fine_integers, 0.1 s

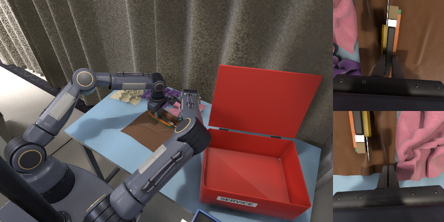R 653 -137 30, 17 13 -98, 98 0 17, 1. L 615 7 35, 0 0 -100, -100 9 0, 13. Base. Camera -18 -448 868, 59 37 -72, 54 -84 0
65269,-13651,3011,21765,21943,3334,125,61486,655,3496,-21184,23157,2,1307,0,0,0

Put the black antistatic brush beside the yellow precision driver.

65275,-13661,3006,21765,21934,3334,0,61480,662,3513,-21188,23154,-6,2807,-7,-9,-2
